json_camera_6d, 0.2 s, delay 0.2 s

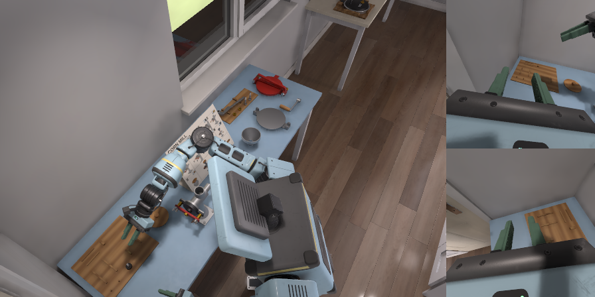R -381 364 1271, -49 86 12, -79 -49 37, 30. L -237 550 1158, -91 -12 40, 37 -67 64, 46. Base. Camera 1561, -1 -60 -80
{"right": {"position": [-0.381, 0.364, 1.271], "rotation": [-0.379, -0.091, -0.921, -0.785, -0.494, 0.372], "gripper": 0.030}, "left": {"position": [-0.237, 0.550, 1.158], "rotation": [-0.193, -0.735, -0.650, 0.373, -0.668, 0.644], "gripper": 0.046}, "base": [0.000, 0.000, 0.000]}

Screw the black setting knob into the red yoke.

{"right": {"position": [-0.404, 0.425, 1.347], "rotation": [-0.547, -0.078, -0.833, -0.652, -0.585, 0.483], "gripper": 0.030}, "left": {"position": [-0.237, 0.551, 1.158], "rotation": [-0.193, -0.735, -0.651, 0.374, -0.668, 0.643], "gripper": 0.046}, "base": [0.000, 0.000, 0.000]}
